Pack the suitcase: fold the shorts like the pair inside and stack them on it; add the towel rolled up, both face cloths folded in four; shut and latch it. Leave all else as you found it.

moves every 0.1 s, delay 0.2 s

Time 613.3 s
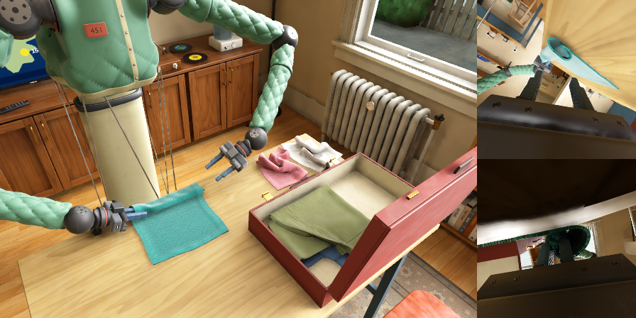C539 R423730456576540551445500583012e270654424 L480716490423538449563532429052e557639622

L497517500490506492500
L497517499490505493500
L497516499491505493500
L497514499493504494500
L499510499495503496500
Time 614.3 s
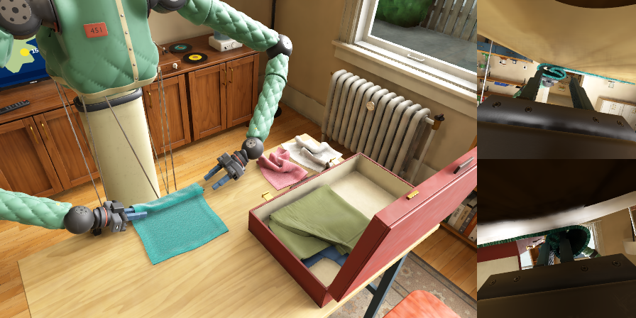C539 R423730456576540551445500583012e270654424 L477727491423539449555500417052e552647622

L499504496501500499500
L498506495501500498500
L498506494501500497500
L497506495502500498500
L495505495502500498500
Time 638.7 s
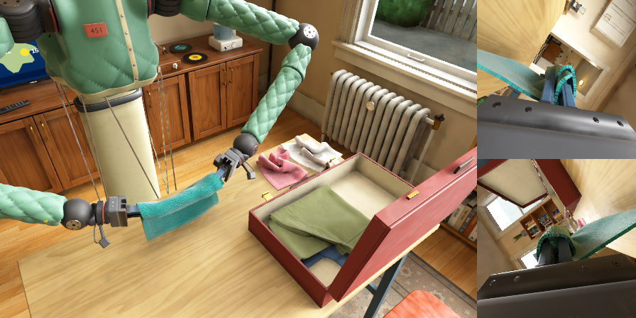C539 R446691421596516521477591534009e288619394 L482691446444516419523409466010e571622581

L502505497505500503500
hold
R500501499500500501500 L501502500
hold
hold
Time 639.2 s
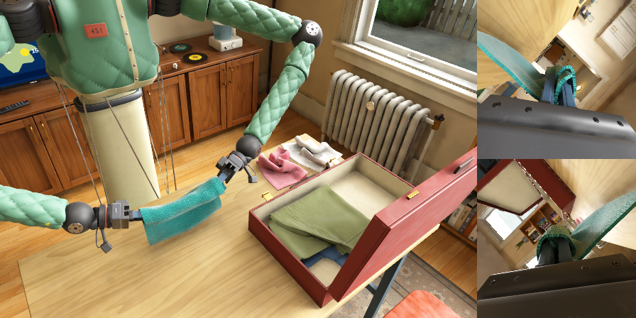C539 R447693420595520522472587541009e291616392 L483692444443520420528413459010e572618577

hold
hold
hold
hold
hold
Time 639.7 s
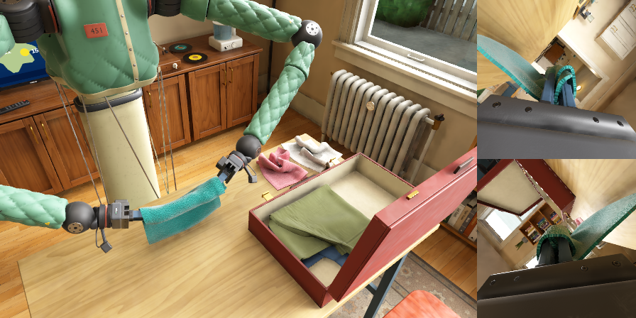C539 R447693420595520522472587541009e291616392 L483693444443520420528413459010e572618577

hold
hold
hold
hold
hold
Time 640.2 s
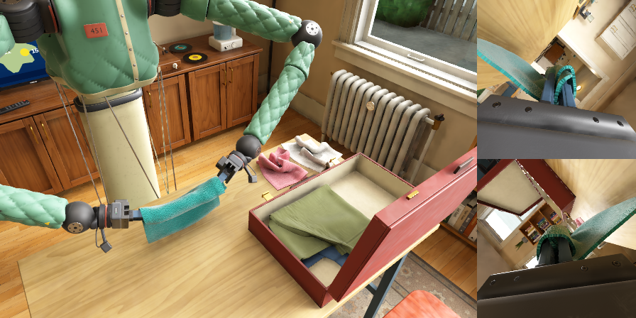C539 R447693420595520522472587541009e291616392 L483693444443520420528413459010e572618577

hold
hold
R498505502503500502500 L499505502503500502500
R496509505505500503500 L497509505505500503500
R494512509507500505500 L495512509506501505500
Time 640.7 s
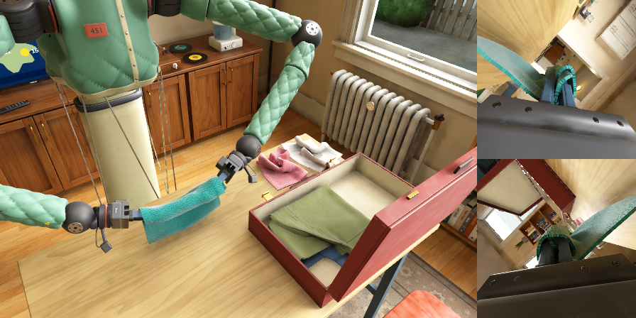C539 R447693420595521523471586543009e291616392 L483693445443521420528414457010e572618577

R492516512509500506500 L493515512508501506500
R491517513510500507500 L492517513510500507500
R491517513510500507500 L492517513510500507500
R491516512510500507500 L492517513510500507500
R491517512510500507500 L492517513511500507500
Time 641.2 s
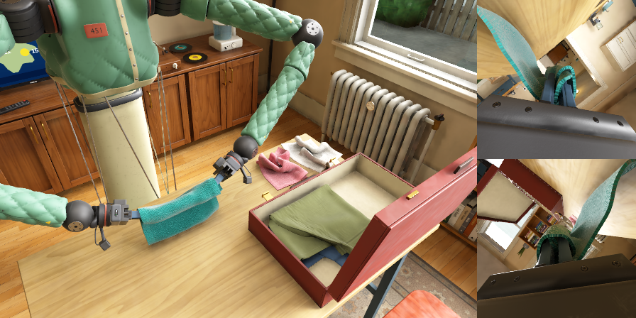C539 R442700427593526526463575555009e292615391 L478700451440526424537425445010e572617575

R491517513510500507500 L492516513510501506500
R491517513510500507500 L491516513510501506500
R491516513510500507500 L491517514510500507500
R491516513510500507500e504494497 L492516514510500507500
R490516514511499507500 L492516514511500507500
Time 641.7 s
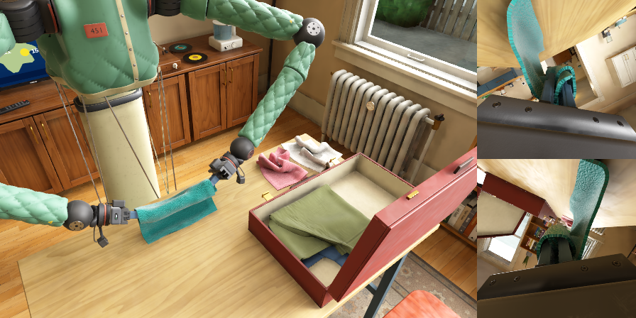C539 R437708435589532531455558568009e296613389 L473708459436532430545442432010e573615570

R490516514512499508500 L491516514512500508500
R491516514511500508500 L491516514512500508500
R491516513511500508500 L491516514511501508500
R490516514512500508500 L491516514511501508500
R490515513512500508500 L491516514512500508500
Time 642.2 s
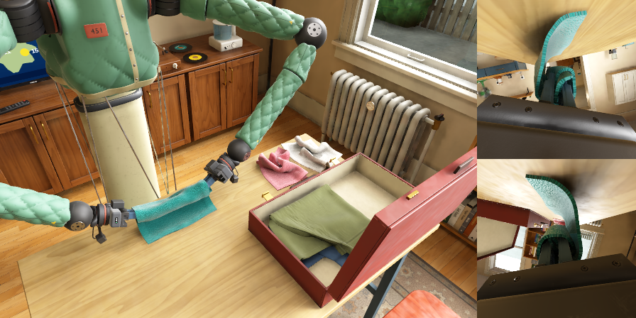C539 R432716443585537539449537577009e304610385 L468716467431536437552463423010e573611562

R491515513512499507500 L491514513511500508500
R492514512512499507500 L492513513510501508500
R492514512512500507500 L492514513511501509500
R491514512511500507500 L493514512511500509500
R493511510509499506500 L494512510509500507500
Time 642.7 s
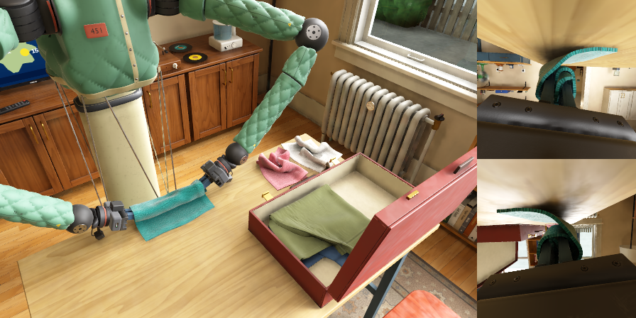C539 R427723450580537547445512583009e315608382 L463723475425537445555488417010e571609550

R496508506507499504500 L496508507506500504500
R498505503504500502500 L498505503503500502500
Le501498501
hold
hold
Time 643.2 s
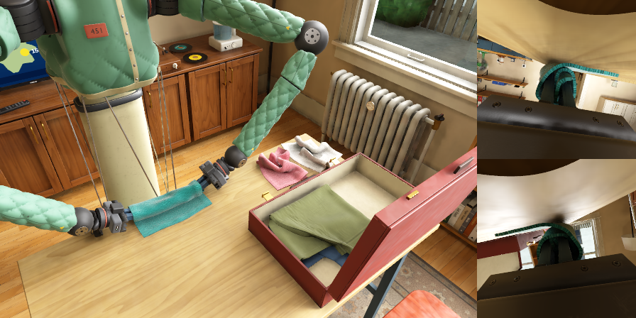C539 R424727454577537552445500583009e321608381 L461727478423537448555500417010e570609545

hold
R501503499500500500500 L500503499500501501490
R501505499499499499500 L500504499500501500505
R500505498 L500504499
R500503499499500499504 L500504500499500500510
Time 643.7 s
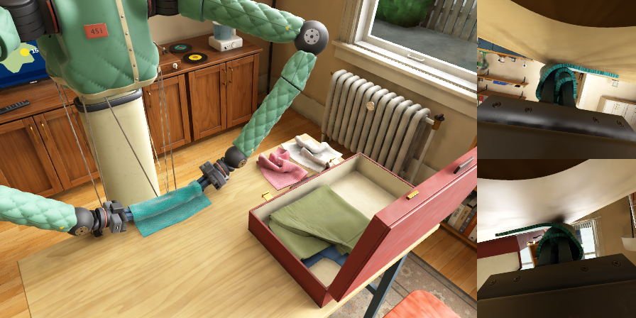C539 R425727454577537552444501583009e321609381 L460727478422537449555499416008e569609543

L501503500499500500504
R500502499500499500508 L501502500499500499500
R501502499500499500500 L501502499
hold
hold
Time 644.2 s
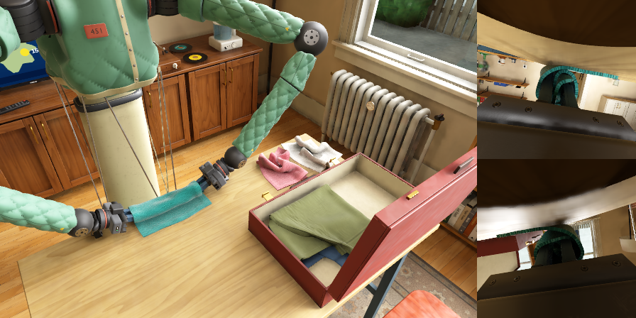C539 R424728454577536552443503582016e321609382 L460728478423537448555497416014e569610544

R500502499
hold
L500502499500500500503
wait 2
L501502500500500500497
hold
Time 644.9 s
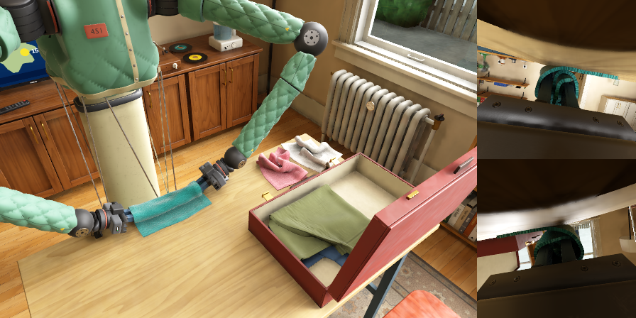C539 R424728454577536552443503582016e321609382 L460728478423537448555497416017e569610544

hold
hold
R499501498499500500500 L503502500499501500500
R497501497498500499500 L505502501498501499500
R494501495497499499500 L507502503498501498500
R492501494498499499500 L509502505499501499503
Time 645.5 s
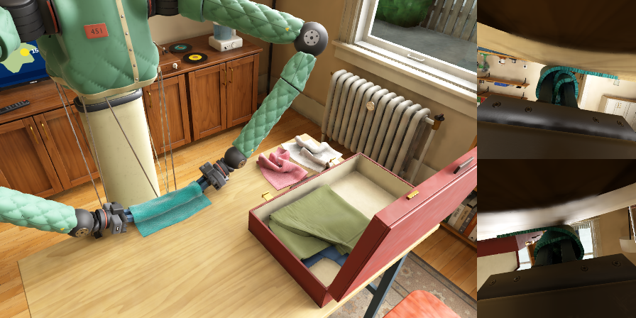C539 R424728453577537552443504582016e320609382 L461728478422536449554496416014e569610545

R492501493498499499500 L511501506498501499500
R491502493498499499500 L511501506498501498500
R491501493498499499500 L510501505498501499497
R491501493499499499500 L509501504499501499500
R492501493499499499500e483497503 L509501505499501499500e505496518
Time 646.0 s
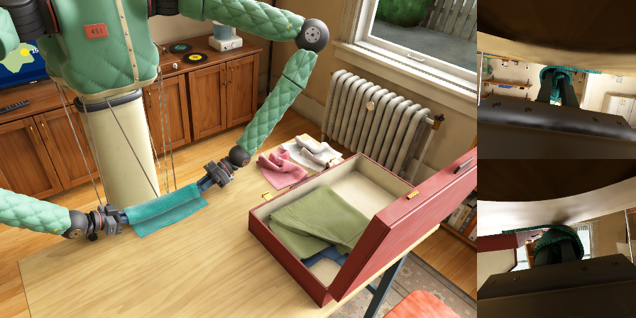C539 R420728451577537551442509581016e317607382 L465728481422537449552491415017e571607547

R493501494498500499500 L509501505499501499500e505499522
R492501494498500499500 L510501506499500499500
R492500494499499499500e483496503 L510500505498500499500
R492500493499499499500e482496504 L509500504498501499500e504496517
R492501493498499499500e482496504 L509501504499501499503e504497518
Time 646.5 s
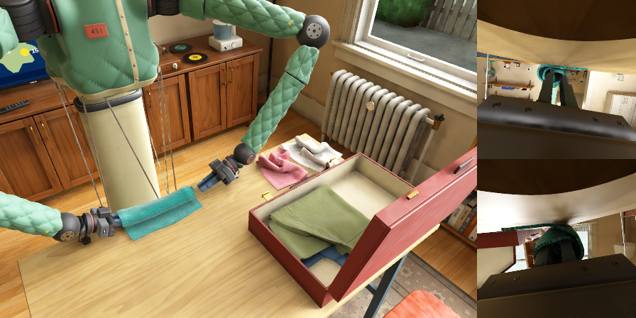C539 R415727448578537551441513580016e311605383 L470727484423537448551488415014e572606553

R493500493e482496504 L509501505499501499500e504497519
R493500493499499500500e482496504 L509500505499501499500e504496519
R494500494498499499500e483497504 L508500503499501499500
R496501496e487497503 L506500502
hold
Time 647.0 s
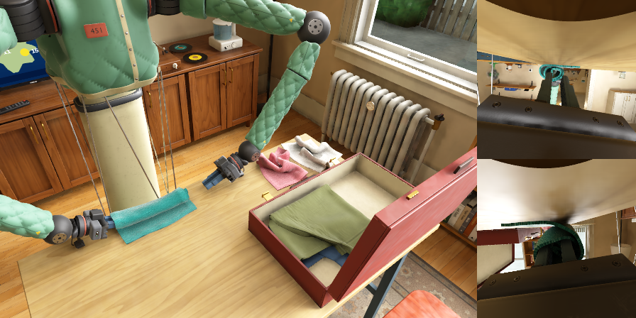C539 R411726444577538551440516579016e305604384 L475726487422537449549485414017e573604558

R500501498
hold
L501502500
hold
hold
hold
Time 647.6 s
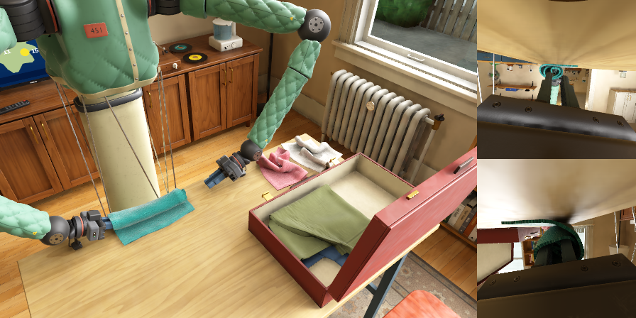C539 R410726444577537551440517578016e305603384 L476726488422537449549484414017e574604559

L500502500
hold
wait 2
L502498500497501497500
L502495500495503495503
L503491501492505492500
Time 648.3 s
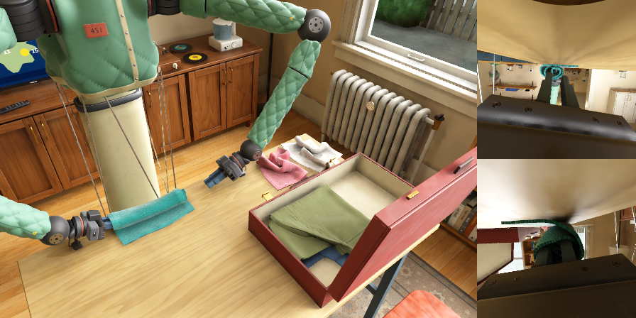C539 R410726444577537551440517578016e305603384 L475726488422537449549484414017e574603560

L503488501490506490503
L503488501489506490500
L502489500489506490500
L501490499489507489500
L501491499489507489506
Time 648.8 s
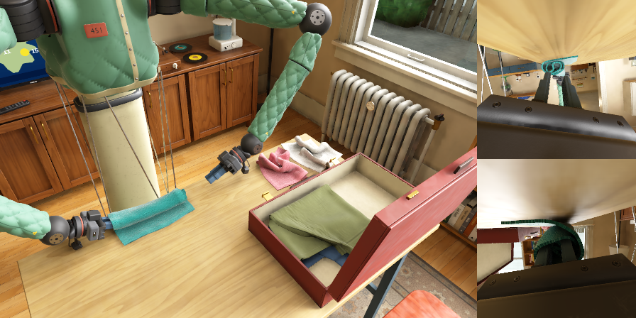C539 R410726444577537551440517578016e305603384 L477720489424541449536462415023e575599567

L500492499490508489500
L500492500491509489503
L498492499492509489500
L497493499492509489503
L496494499492509489500
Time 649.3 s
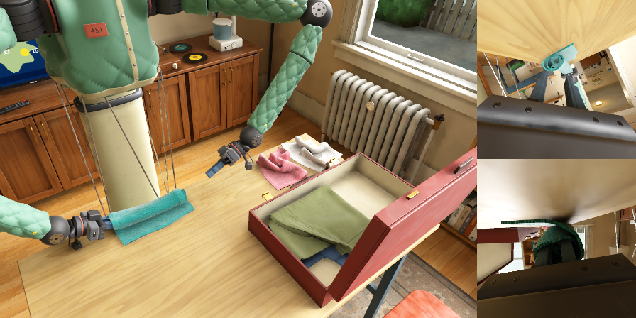C539 R410726444577538551440517578016e305603384 L476714489426547452513440421032e576594570

L495494499491509489503
L495494498491509489500
L494494498492509489504
L494495497492509489500
L493496497492509489503
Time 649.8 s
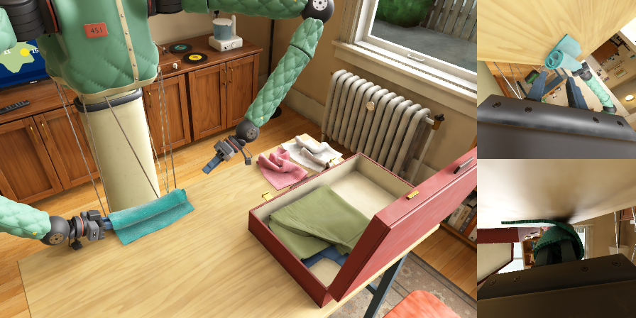C539 R410726444577537551440517578016e305603384 L474710488429555456486428432042e577589568

L493496497492509489500
L493496497492509489503
L492496496491509489500
L493497496491509489503
L494498496492510489500
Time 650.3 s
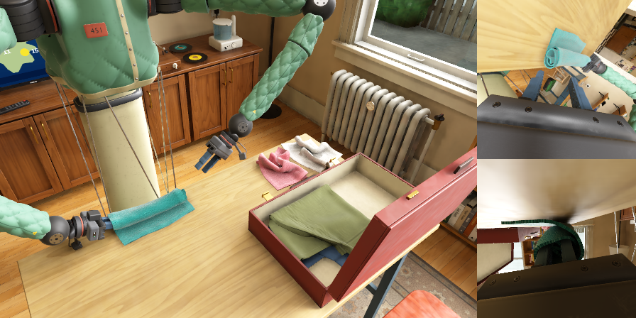C539 R410726444577537551440517578016e305603384 L469707487434563458460424449048e576586565

L494498495493510489503
Re492499502 L493499495495511489500e498488481
L492499496497512490503e497488479
L492499496498513490500e496487478
L491500496498513489503e495489477
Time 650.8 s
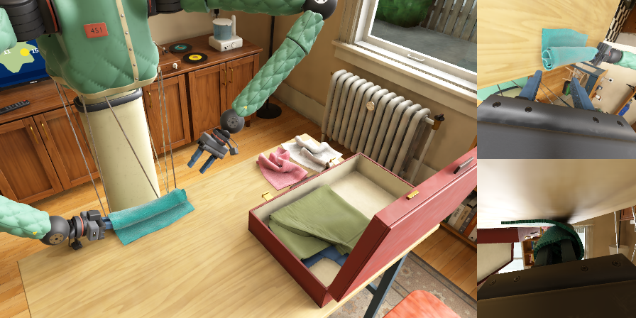C539 R410726444577537551440517578016e305603384 L465705485440570461436429470057e575581553

L491499495497512489500e494491478
L491499494497512489503e494491478
L492499494497513490500e492490476
L491500493497513490503e490490472
L490501493497512489500e490491472
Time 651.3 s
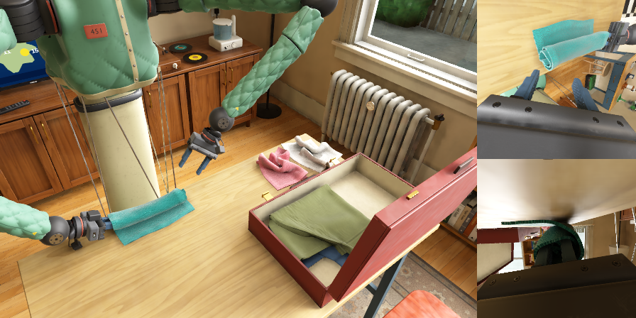C539 R410726444577537551440517578016e305603384 L460703483448580471418443491063e570573536

L490500492497512489503e488490471
L490500492498513490500e488492473
L490500492498513490503e488497476
L490501492497513489500e489501478
L490501492497512489503e490506481
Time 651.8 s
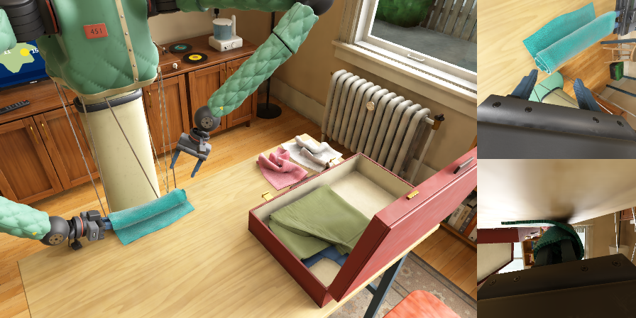C539 R409726444577537551440517578016e305603384 L454703479458588478409461515072e561568518

L489501491497512490500e489506480
L489502491497513490503e486506477
L489503491499513490500e484503474
L488504490501514491500e480499470
L488506489503514492500e477497468
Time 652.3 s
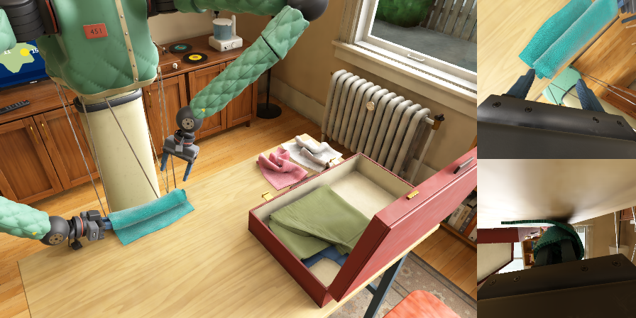C539 R410726444577537551440517578016e305603384 L447703474472594481410481539078e553568504

L487507488503514492504e476501469
L486508488503514492500e476504470
L486510488503515492503e475509471
L486510487502515492500e476511473
L486512487502514492500e474514473
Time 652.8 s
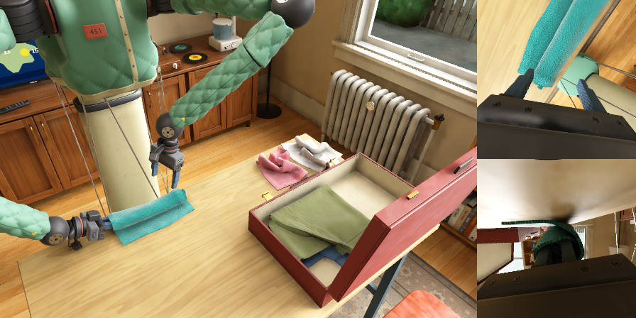C539 R409726444577537551440517578016e305603384 L439706468483598492421492561085e540569487

L485512486503514492500e475517475
L485513485503514492503e476520477
L488511488502511494500e480516482
L492507491501508496500e483509486
L496505496500504498500e490506492
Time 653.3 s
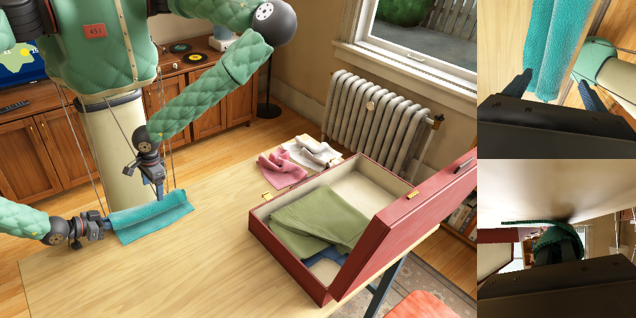C539 R409726444577537551440517578016e305603384 L430711461497600499440499580088e528578475

hold
hold
L502501499
hold
hold
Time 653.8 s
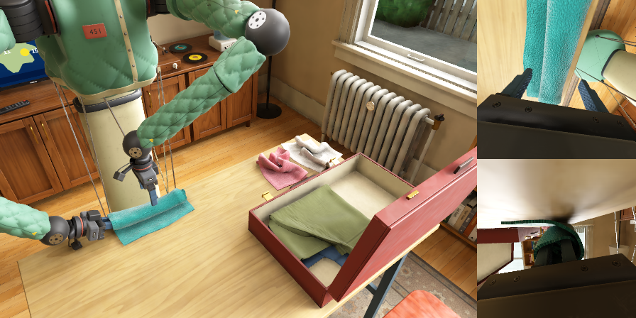C539 R410726444577537551440517578016e305603384 L428713460500600500444500583088e526580474

hold
L502502499
hold
L502501499
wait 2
L501505500e499508500
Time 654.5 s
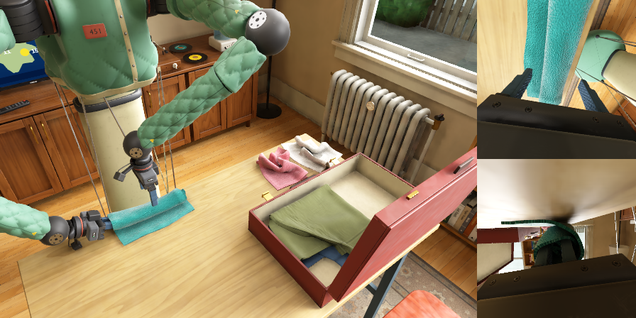C539 R410726444577537551440517578016e305603384 L429713459500600500444500583088e526580474

L500510500e504517503
L500515500e508527507
L501518500e509534510
L501519500e508536511
L500520500e502529506
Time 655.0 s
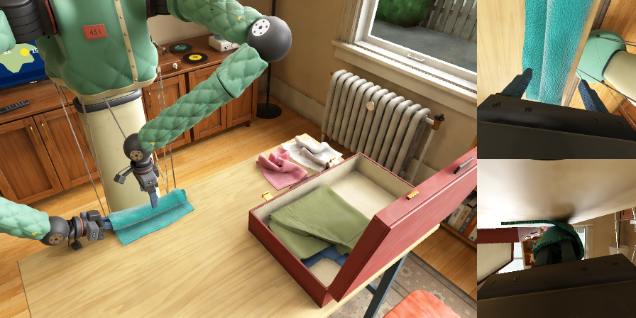C539 R409726444577537551440517578016e305603384 L428717459500600500444500583088e530591478

L500519500
L499519500500501500500
L500519500e500523505
L501518500e505531512
L501516501e503524509
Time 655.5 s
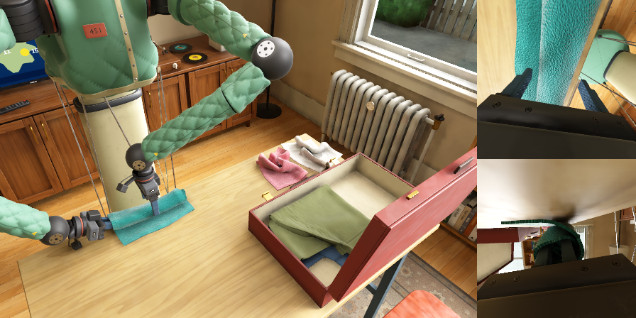C539 R409726444577537551440517578016e305603384 L428727459500600500445500583088e531604481

L501512500
hold
hold
hold
hold
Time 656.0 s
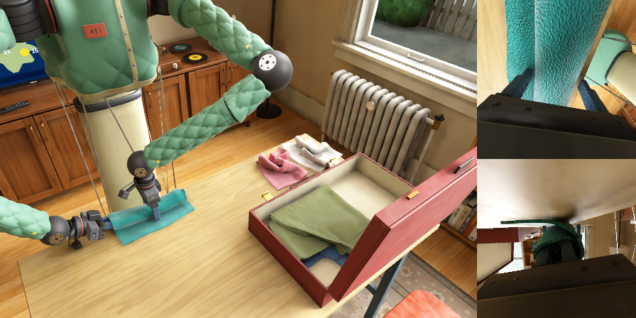C539 R410726444577537551440517578016e305603384 L428732460500600500445500583088e532611484

L502502500500500501484
L502502500500500501470
L501502500
hold
hold
